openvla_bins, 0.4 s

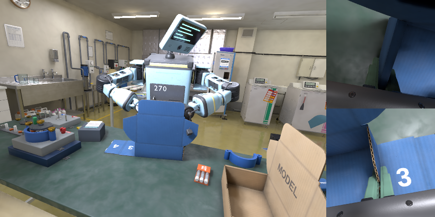R -135 201 834, -8 96 -28, -100 -8 3, 3. L 99 215 838, -6 96 26, -100 -8 4, 9. Base. Camera 449, 6 -96 -27

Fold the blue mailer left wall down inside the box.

135 130 123 128 124 127 50 131 129 126 128 124 127 0 128 128 128
